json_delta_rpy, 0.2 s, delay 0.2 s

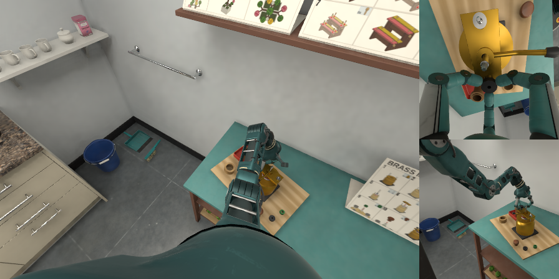R 603 -48 171, 0 1 -100, -40 92 1, 27, tips 0 -22 134, 19 11 134, -19 11 134. Base. Camera 100 27 918, 58 22 -78, 35 -93 0

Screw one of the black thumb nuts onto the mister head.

{"arm": {"position": {"x": 0.7, "y": -0.4, "z": 0.4}, "rotation": {"roll": -0.4, "pitch": -0.5, "yaw": 14.1}, "grip": 0.07, "thumb": {"thumb_x": 0.0, "thumb_y": 7.9, "thumb_z": -5.4}, "index": {"index_x": -12.8, "index_y": -6.9, "index_z": -7.7}, "middle": {"middle_x": 10.8, "middle_y": -5.9, "middle_z": -7.5}}}
